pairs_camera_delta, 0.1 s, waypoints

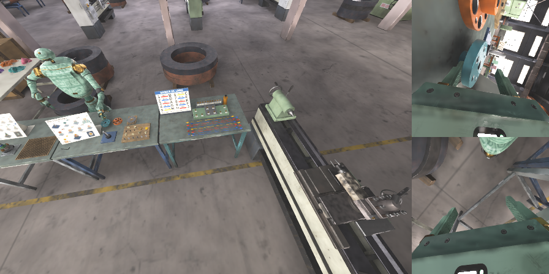R -2228 -425 1976, 2 57 82, 94 27 -21, 110. L -1307 -212 1773, 49 84 -23, 14 -33 -93, 70. Base. Camera 2230, -2 -57 -82

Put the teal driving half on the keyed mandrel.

R: position x=+0 y=+0 z=+1 rotation rx=+0.3 ry=-0.1 rz=+0.6 | L: position x=-1 y=-1 z=+0 rotation rx=-0.4 ry=+0.1 rz=-0.1 grip=+5 | base forward=+0 left=+0 turn_left=+0.0
